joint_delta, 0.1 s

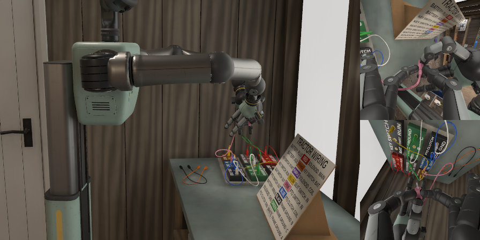R joints 93 -2 -96 66 -46 17 -38, 577 255 277, 0 64 -77, -91 -32 -27, 5, tips 0 -15 129, 23 91 138, 0 8 131, -23 91 138. L joints 105 65 -115 90 -45 47 -138, 574 274 293, 8 -77 -64, -2 -64 77, 4, tips 0 13 144, 23 -92 138, 0 -9 146, -23 -97 134. Torso joints 858. Base. Camera 363 -1385 606, -4 98 -19, 100 5 1

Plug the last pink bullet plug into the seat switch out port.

R500501500500500500500496t500502499i500500500m500498499r500500500 L500500500500499500500496t500473484i500502501m500538474r500507505 B500500500
